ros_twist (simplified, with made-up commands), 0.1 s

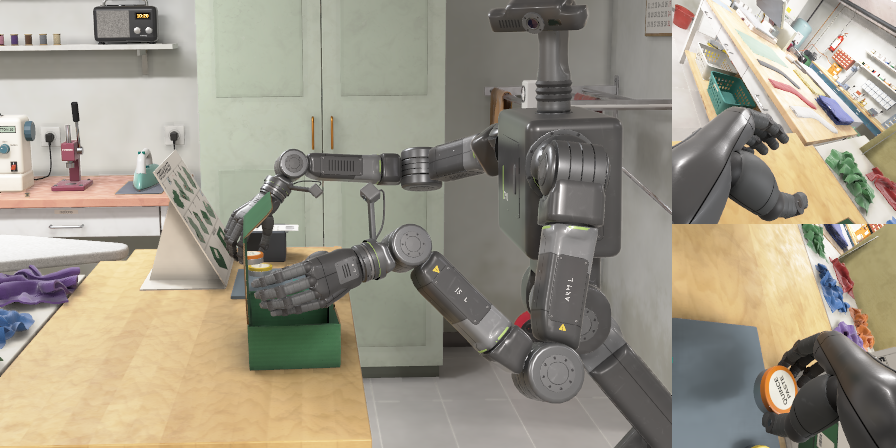R 579 -389 73, 18 -12 -98, 67 74 3, 48, tips 15 14 124, 22 78 126, 4 77 126, -12 71 122, -27 73 109. L 516 336 190, 92 -28 -27, -29 -96 0, 62, tips 15 -9 124, 21 -85 125, 4 -86 125, -13 -86 122, -27 -88 110. Base. Camera 468 1941 581, -3 -98 -19, -100 4 -1

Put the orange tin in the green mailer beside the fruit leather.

right_twist: {linear: {x: -0.085, y: 0.213, z: 0.037}, angular: {x: 0.01, y: 0.00, z: -0.26}}
right_gripper: {position: 0.033}
right_thumb: {thumb_x: 0.000, thumb_y: 0.000, thumb_z: 0.000}
right_index: {index_x: 0.000, index_y: 0.000, index_z: 0.000}
right_middle: {middle_x: 0.000, middle_y: 0.000, middle_z: 0.000}
right_ring: {ring_x: 0.000, ring_y: 0.000, ring_z: 0.000}
right_little: {little_x: 0.000, little_y: 0.000, little_z: 0.000}
left_twist: {linear: {x: 0.003, y: -0.004, z: 0.000}, angular: {x: 0.00, y: 0.00, z: 0.00}}
left_gripper: {position: 0.062}
left_thumb: {thumb_x: 0.000, thumb_y: 0.000, thumb_z: 0.000}
left_index: {index_x: 0.000, index_y: 0.000, index_z: 0.000}
left_middle: {middle_x: 0.000, middle_y: 0.000, middle_z: 0.000}
left_ring: {ring_x: 0.000, ring_y: 0.000, ring_z: 0.000}
left_little: {little_x: 0.000, little_y: 0.000, little_z: 0.000}
cmd_vel: {linear: {x: 0.000, y: 0.000}, angular: {z: 0.00}}
